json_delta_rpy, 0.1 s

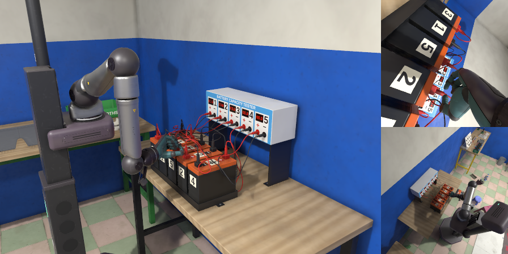R 355 -294 1026, 94 -35 -6, 35 92 14, 6, tips 13 32 105, 18 60 108, 7 45 63, -10 43 56, -22 41 51. Base. Camera -217 -1295 1502, 49 81 -32, 85 -52 -2

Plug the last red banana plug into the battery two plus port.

{"arm": {"position": {"x": -2.9, "y": 1.0, "z": 1.2}, "middle": {"middle_x": 0.0, "middle_y": 0.3, "middle_z": 1.0}, "ring": {"ring_x": 0.0, "ring_y": -1.0, "ring_z": 2.3}, "little": {"little_x": 0.5, "little_y": -1.0, "little_z": 1.8}}}
